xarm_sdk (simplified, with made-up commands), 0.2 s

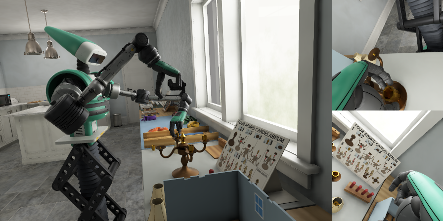R 436 -335 463, -1 0 -100, 98 18 -1, 40, tips 15 9 117, 15 85 118, 6 43 74, -10 40 66, -22 39 59. L 472 93 197, 0 0 -100, 66 75 0, 34, tips 17 -22 124, 24 -71 125, 6 -71 125, -10 -41 59, -21 -40 53. Base. Camera 396 -1133 538, 2 99 -16, 100 -3 -8
right.set_servo_cartesian([436.1, -335.2, 462.9, -179.6, -0.2, 100.3])
right.set_gripper_position(358)
right.move_thumb(15.0, 8.6, 116.8)
right.move_index(15.2, 85.0, 117.8)
right.move_middle(6.4, 43.1, 73.8)
right.move_ring(-9.8, 39.9, 66.1)
right.move_little(-21.7, 39.0, 59.2)
left.set_servo_cartesian([472.3, 92.8, 196.6, -179.9, 0.2, 138.7])
left.set_gripper_position(297)
left.move_thumb(16.7, -22.0, 124.4)
left.move_index(23.7, -70.6, 125.5)
left.move_middle(5.7, -70.6, 125.1)
left.move_ring(-9.9, -41.1, 58.8)
left.move_little(-21.5, -40.1, 53.3)
base.move(0.0, 0.0, 0.0)

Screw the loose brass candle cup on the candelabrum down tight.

right.set_servo_cartesian([435.9, -335.1, 463.1, -179.7, -0.2, 100.3])
right.set_gripper_position(359)
right.move_thumb(14.9, 8.5, 116.8)
right.move_index(15.2, 84.5, 117.8)
right.move_middle(6.4, 43.6, 73.4)
right.move_ring(-9.8, 40.2, 65.9)
right.move_little(-21.4, 39.0, 58.9)
left.set_servo_cartesian([472.1, 93.3, 196.7, -179.9, 0.2, 138.7])
left.set_gripper_position(321)
left.move_thumb(15.4, -20.8, 124.4)
left.move_index(23.7, -72.1, 125.5)
left.move_middle(5.7, -71.6, 125.1)
left.move_ring(-9.9, -40.1, 63.7)
left.move_little(-20.9, -38.8, 57.3)
base.move(0.1, 0.0, 0.0)
